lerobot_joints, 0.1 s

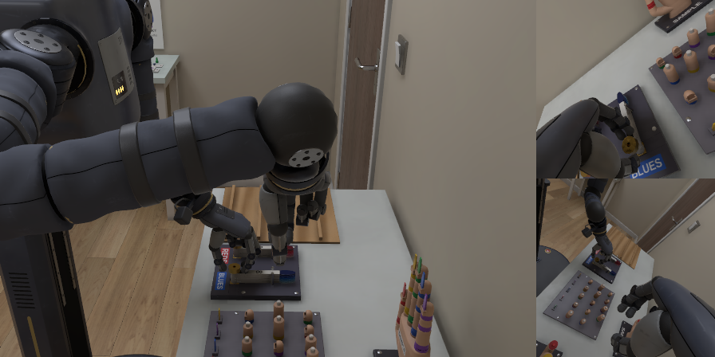R joints 65 79 -53 92 122 -93 -73, 432 -401 333, 0 0 -100, 0 100 0, 30, tips 15 25 124, 24 69 126, 6 70 126, -10 40 66, -22 39 59. L joints 1 1 -62 110 -33 -95 63, 328 -56 47, 0 -1 -100, -99 -14 0, 28, tips 15 -25 124, 24 -68 126, 6 -68 125, -10 -40 66, -22 -39 59. Torso joints 770. Camera 449 -951 699, -5 89 -45, 100 6 0
{"right_j1.pos": 64.8, "right_j2.pos": 78.9, "right_j3.pos": -52.8, "right_j4.pos": 92.4, "right_j5.pos": 122.0, "right_j6.pos": -93.3, "right_j7.pos": -73.4, "right_grip.pos": 31, "right_thumb_x.pos": 14.8, "right_thumb_y.pos": 24.9, "right_thumb_z.pos": 124.0, "right_index_x.pos": 23.7, "right_index_y.pos": 69.4, "right_index_z.pos": 125.9, "right_middle_x.pos": 6.4, "right_middle_y.pos": 69.7, "right_middle_z.pos": 125.6, "right_ring_x.pos": -10.1, "right_ring_y.pos": 40.2, "right_ring_z.pos": 66.0, "right_little_x.pos": -21.7, "right_little_y.pos": 39.4, "right_little_z.pos": 59.4, "left_j1.pos": 1.2, "left_j2.pos": 1.0, "left_j3.pos": -62.3, "left_j4.pos": 110.3, "left_j5.pos": -32.8, "left_j6.pos": -94.6, "left_j7.pos": 63.3, "left_grip.pos": 29, "left_thumb_x.pos": 14.7, "left_thumb_y.pos": -25.3, "left_thumb_z.pos": 124.4, "left_index_x.pos": 23.6, "left_index_y.pos": -68.1, "left_index_z.pos": 125.7, "left_middle_x.pos": 6.4, "left_middle_y.pos": -68.2, "left_middle_z.pos": 124.9, "left_ring_x.pos": -9.8, "left_ring_y.pos": -40.2, "left_ring_z.pos": 65.9, "left_little_x.pos": -21.5, "left_little_y.pos": -39.5, "left_little_z.pos": 59.3, "t1.pos": 770.3}

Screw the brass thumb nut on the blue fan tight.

{"right_j1.pos": 64.8, "right_j2.pos": 78.9, "right_j3.pos": -52.8, "right_j4.pos": 92.5, "right_j5.pos": 122.0, "right_j6.pos": -93.2, "right_j7.pos": -73.3, "right_grip.pos": 31, "right_thumb_x.pos": 14.9, "right_thumb_y.pos": 25.4, "right_thumb_z.pos": 124.0, "right_index_x.pos": 23.7, "right_index_y.pos": 69.0, "right_index_z.pos": 125.4, "right_middle_x.pos": 6.4, "right_middle_y.pos": 69.2, "right_middle_z.pos": 125.1, "right_ring_x.pos": -9.6, "right_ring_y.pos": 40.2, "right_ring_z.pos": 66.2, "right_little_x.pos": -21.5, "right_little_y.pos": 39.4, "right_little_z.pos": 59.3, "left_j1.pos": 1.2, "left_j2.pos": 0.4, "left_j3.pos": -62.4, "left_j4.pos": 109.8, "left_j5.pos": -33.8, "left_j6.pos": -95.5, "left_j7.pos": 63.8, "left_grip.pos": 29, "left_thumb_x.pos": 14.5, "left_thumb_y.pos": -25.1, "left_thumb_z.pos": 124.4, "left_index_x.pos": 23.5, "left_index_y.pos": -67.4, "left_index_z.pos": 125.6, "left_middle_x.pos": 6.4, "left_middle_y.pos": -67.9, "left_middle_z.pos": 124.9, "left_ring_x.pos": -9.8, "left_ring_y.pos": -40.2, "left_ring_z.pos": 66.0, "left_little_x.pos": -21.3, "left_little_y.pos": -39.4, "left_little_z.pos": 59.4, "t1.pos": 770.3}
